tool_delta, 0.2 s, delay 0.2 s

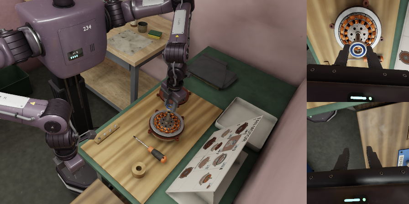R -219 751 367, 0 100 0, 70 0 -71, 39. L 136 736 685, 0 100 0, 64 0 -77, 38. Base. Camera 924, 6 72 69, 100 -8 0

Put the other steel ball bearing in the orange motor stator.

R500500500 L500500528500500500490 B500500500
